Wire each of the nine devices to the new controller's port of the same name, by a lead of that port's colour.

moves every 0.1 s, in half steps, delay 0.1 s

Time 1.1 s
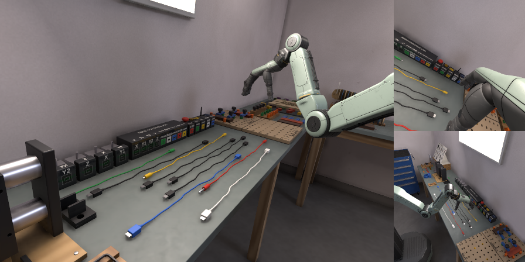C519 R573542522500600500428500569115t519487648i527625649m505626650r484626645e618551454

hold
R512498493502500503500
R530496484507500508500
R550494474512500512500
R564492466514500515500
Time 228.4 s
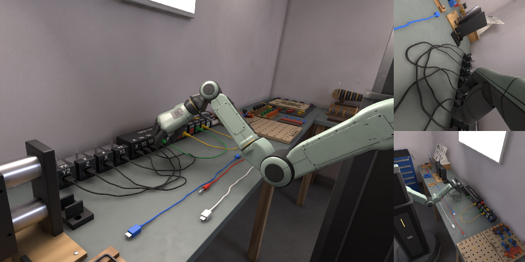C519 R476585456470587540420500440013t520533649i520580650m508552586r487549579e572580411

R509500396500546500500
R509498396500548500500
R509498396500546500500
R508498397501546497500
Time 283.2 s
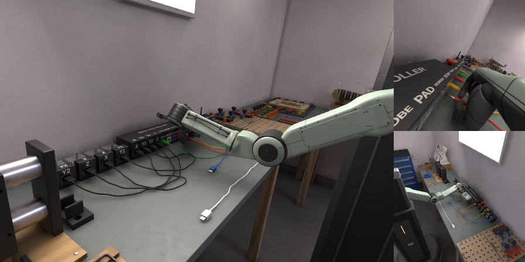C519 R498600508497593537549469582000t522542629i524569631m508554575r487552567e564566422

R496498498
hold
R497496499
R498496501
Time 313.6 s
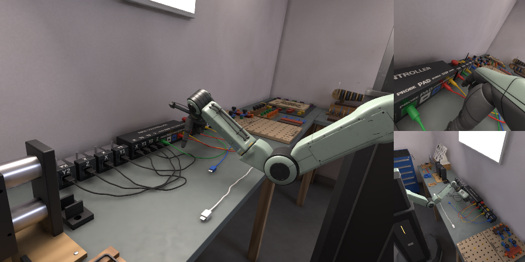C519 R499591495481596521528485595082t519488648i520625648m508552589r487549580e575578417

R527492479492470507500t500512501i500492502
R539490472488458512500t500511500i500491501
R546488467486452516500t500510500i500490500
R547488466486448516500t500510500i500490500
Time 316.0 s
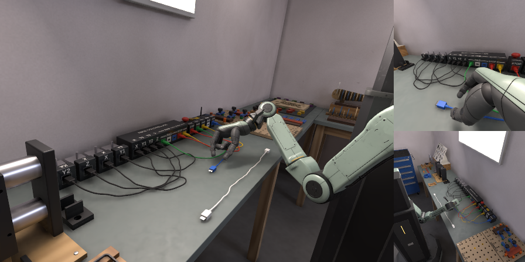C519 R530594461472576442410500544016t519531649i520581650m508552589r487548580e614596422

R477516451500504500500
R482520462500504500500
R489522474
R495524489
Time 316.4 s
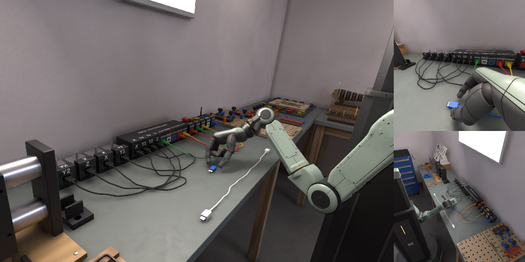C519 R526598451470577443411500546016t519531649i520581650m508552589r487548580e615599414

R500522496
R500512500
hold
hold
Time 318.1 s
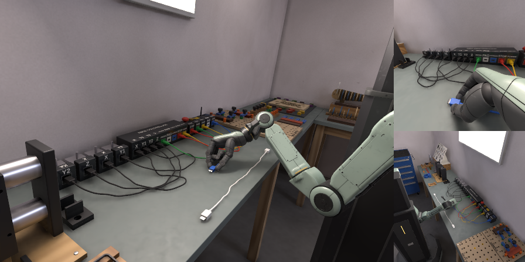C519 R526601451470576443411500546003t522539648i521571649m508552585r487548575e616600412

Rm500500496r500500497
Rm500500496r500501497
R500504500m500500496r500501497
R500484500
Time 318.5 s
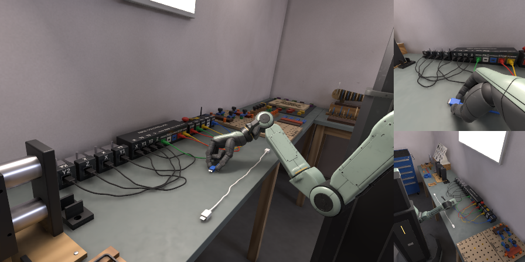C519 R526601451470576443411500546003t522539648i521571649m509552580r487549571e616600412

R499460503500502500500m500501497r500501497
R495452510500510500500t500515495i502486495
R489458521500522500500t500508498i501492498m500501498r500501498
R484470531500534500500m500501499r500502499
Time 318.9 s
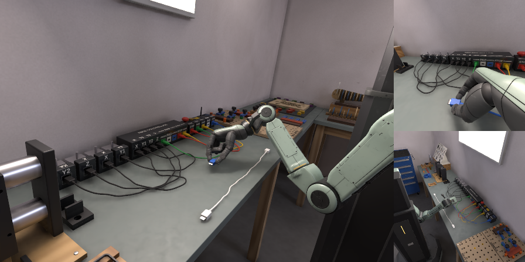C519 R525593452467576445414500551004t521539648i521572649m509553576r487550568e615599414

R481482538500544500500t501509498
R480490540502550499500t501511497i502488497
R479494539502550499500t501514496i502486496
R477494540500550500500t502516495i503484494
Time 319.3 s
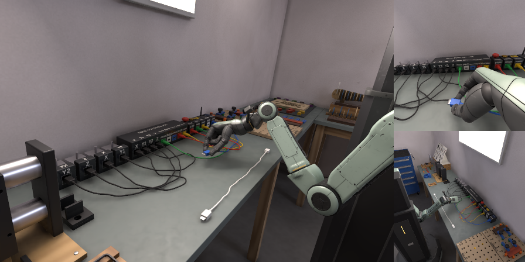C519 R520589461451577459436501577005t521539648i521572650m509554575r487552567e614600412

R476496541501550502500t502518494i503482493
R476498541503550501500t502520493i503481492
R476500538502550499500t502520493i503481493
R473502537500552500500
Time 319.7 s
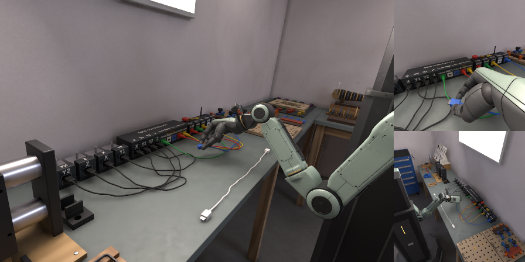C519 R514588471439577480469501595004t521540648i521572649m509554575r487552567e612600409

R472502538500552500500
R472504538502550499500
R472506535502550499500
R471506534502550499500
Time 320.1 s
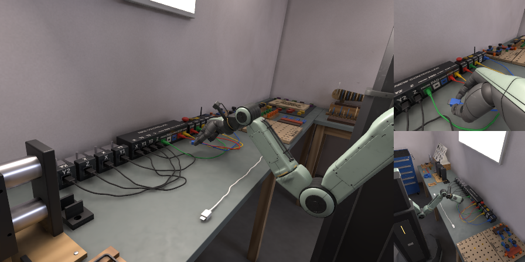C519 R508589481436577504507501600004t521540648i521572650m509554575r487552567e604598408

R472506531502550499500
R470508532502550499500
R470508532499550498500
R471508529499548498500
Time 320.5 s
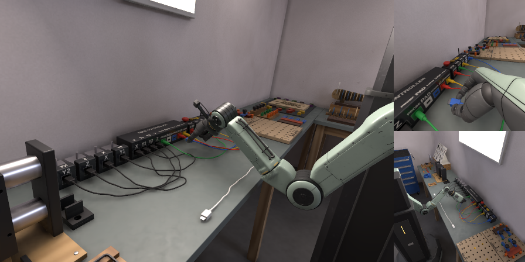C519 R502590489442577528544500590004t521540648i521572650m509554575r487552567e592593409

R471508525502542499500t503519494
R470510523502526499500
R469514526500510500500t503517494i503482493
R471516525500502500500t503518494
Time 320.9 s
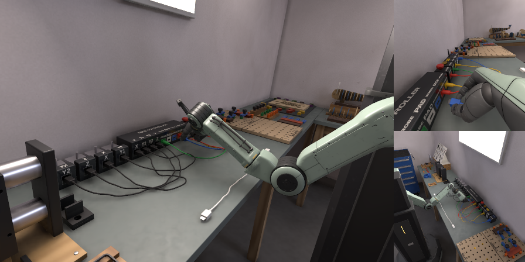C519 R495593496451577542565500576004t522540648i521572650m509554575r487552567e579584412

R470516520t502519494i503481493
R479510512
hold
Rt502518494i503483494
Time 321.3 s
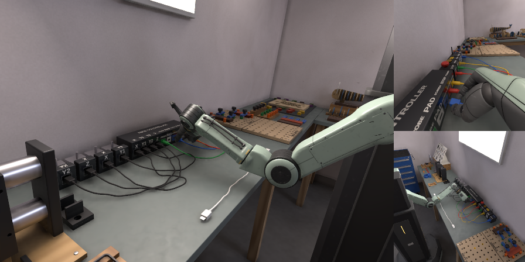C519 R490596500452577542565500576004t522539648i521571649m509554575r487552567e574579415

Rt502511497i502489497
Rt501507498i501493498
R497498499
R496494498i501492497
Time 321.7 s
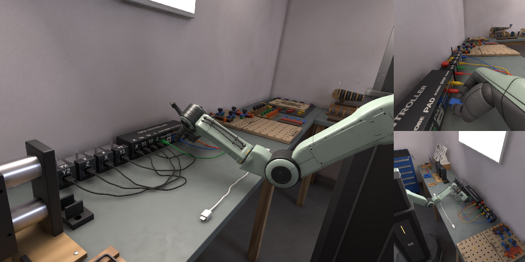C519 R490595500451577542565500576005t522539648i521572650m509554575r487552567e575579415

R498494497
hold
hold
R498500504
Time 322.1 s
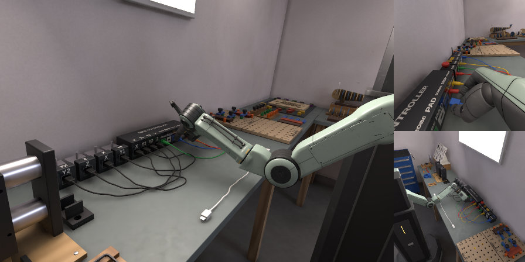C519 R490595499451577542565500576005t522539648i521572649m509554575r487552567e574579414

R496498505
R494498506
R493500504
hold
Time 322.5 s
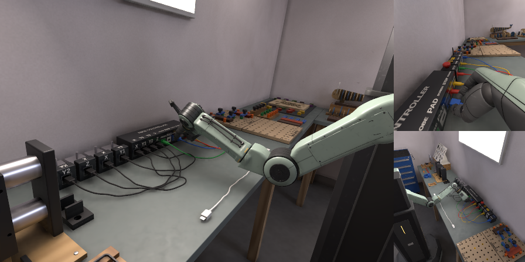C519 R489595500451577542565500576005t522539648i521572649m509554575r487552567e573578415

R496500500t501509498i501491498
R495500499t502511497i502488497
R493500497t502513497i502486496
R494500501t503515496i503483494
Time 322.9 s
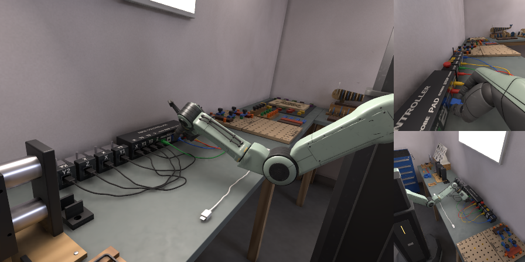C519 R488595500452577542565500576004t522540648i521573650m509554575r487552567e573577415

R495502503t502516495i503481493
Rt502518494i503480493
R495502503
hold
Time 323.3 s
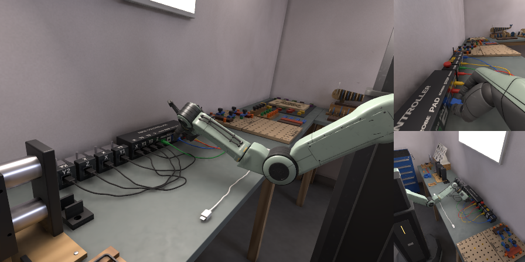C519 R488595500452577542565500576004t522540648i521572650m509554575r487552567e572577415

Rt503518494i503480492
hold
hold
R491502505
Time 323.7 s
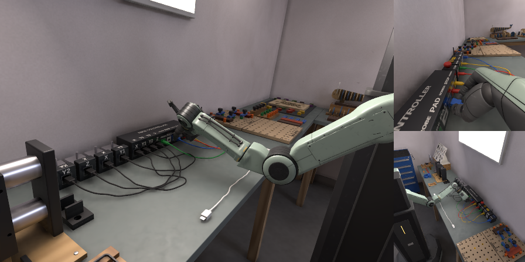C519 R488595500452577542565500576004t521540648i521572649m509554575r487552567e572577415

R487504510t504528489i505472488
R486506511t505531487i506469486
R482506513t507531487i506468485
R478506514501500502500t503531487
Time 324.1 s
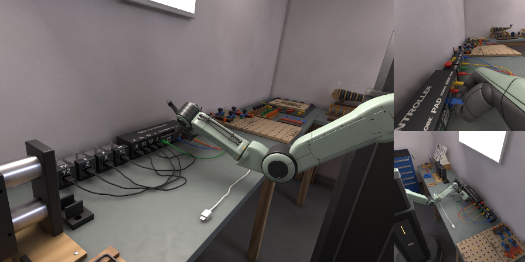C519 R487595501452577542565500576003t520541648i522572650m509554575r487552567e571576416

R478508514501502502500i506468486
hold
hold
R483510510500498500500
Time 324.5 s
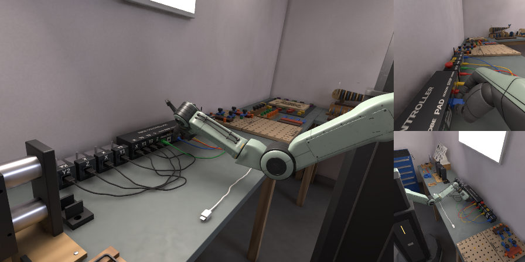C519 R486595502452577543567500574001t515543647i521574650m509554575r487552567e570574417

hold
R485510509
R490508506500496500500
R495508503500494500500
R499506503500494500500
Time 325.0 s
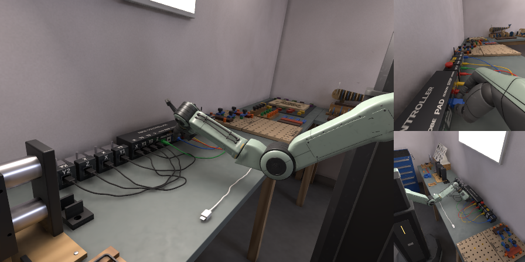C519 R486595502452577542566500575001t515543647i521574650m509554575r487552567e570574417

R503504501500494500500
R502504499
hold
R500504500
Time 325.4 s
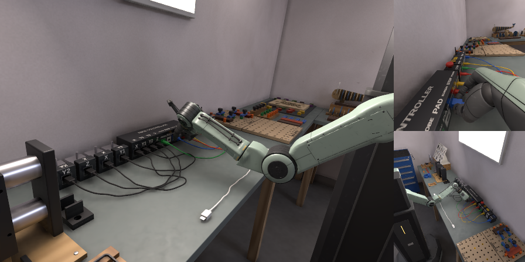C519 R486595502450577541564500577002t518543647i522573650m509554575r487552567e572576416

hold
Rt504523491i504475490
Rt501508498i501491498
R500502500t500499500i499500500
R500500500i499500500
R502496499i500500499
R509478495t500500499i500500499
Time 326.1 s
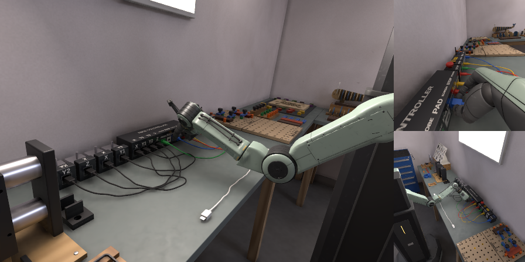C519 R486594502450577541564500577005t517540648i521575651m509554575r487552567e572576416

R516460488501496497500t500498500i500502500
R532460469504484484500t501493500i500506500m500498503r500498503
R547474450505470469500t501492501i499505500m500499507r500497507
R554486439507460461500t501494501m499500507r500497508
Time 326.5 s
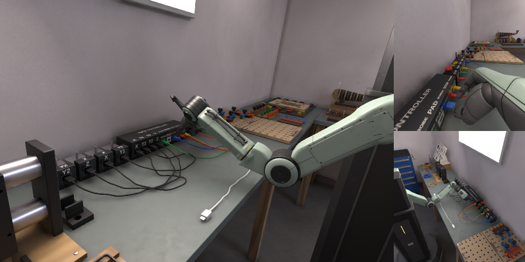C519 R492588497454580538556494582011t518536647i521579650m509553577r487551569e574579415

R557492435508456455500t501497501m499500507r500499507
R557496432507456454500m500500503r500500505
R557496432507456454500m500500503r500500503
R557496432508456455500m500500503r500500502
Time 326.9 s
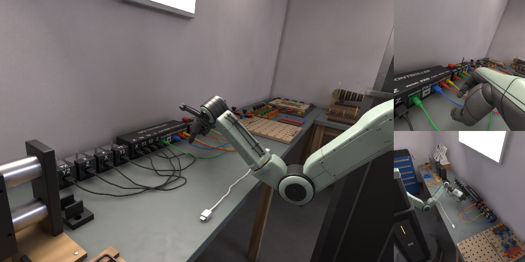C519 R505586482471591530521476595016t519531648i520581650m508552585r487549578e584588408

R556498431506456456500
R556498431505456455500m500500503
R556498431507458454500
R556498431507458454500
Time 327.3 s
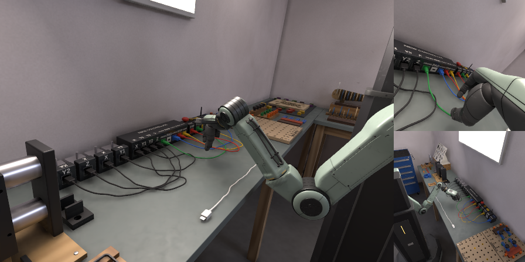C519 R519585467493595529480470593016t519531648i520581650m508552588r487549580e593595401

R552500436506460456500
R542500446504466465500
R532500460502476476500
R516500481501488486500
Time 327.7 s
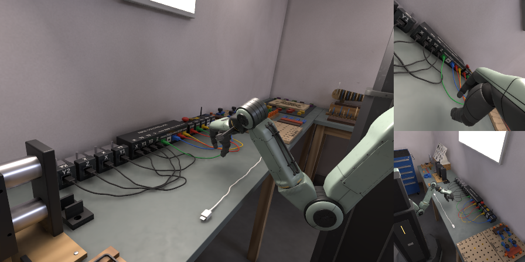C519 R530585454511593535448476582016t519531648i520581650m508552589r487549580e600599395

R504502495
hold
R500500500
hold
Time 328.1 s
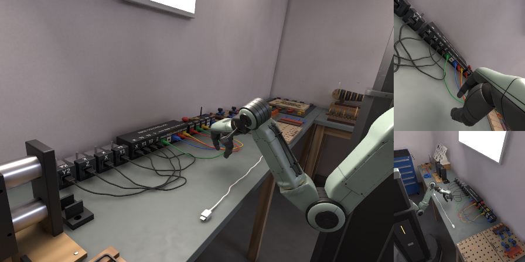C519 R531585452514593535444478580016t519531648i520581650m508552589r487549580e601599394

B495500500
B486500501
B476500502
B467500503
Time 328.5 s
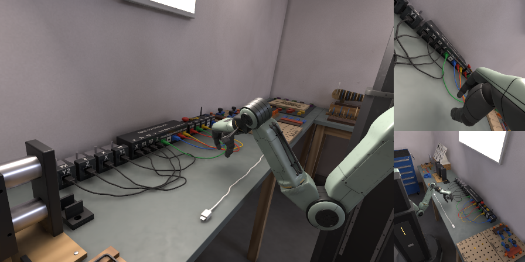C519 R533585455515592535444478580016t519531648i520581650m508552589r487549580e602599397

B459500504
B453500504
B448500504
B444500504
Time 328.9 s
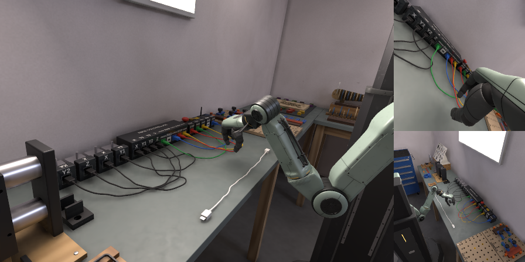C519 R546585473514593535444478580016t519531648i520581650m508552589r487549580e616599415

B442499504
B441499504
B442500502
B445500501
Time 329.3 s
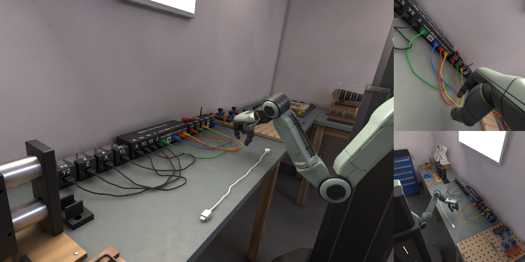C519 R558585490514593535443478579016t519531648i520581650m508552589r487549580e627599431

B450500503
B456500503
B463500502
B472500502
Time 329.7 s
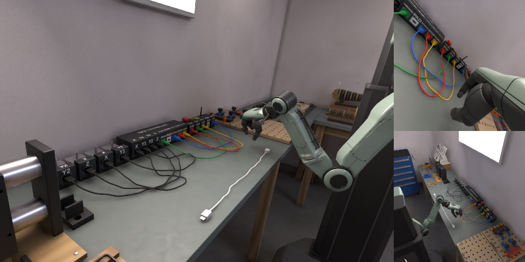C519 R570585507513593535442478579016t519531648i520581650m508552589r487549580e640599449

B481500501
B490500500
hold
hold
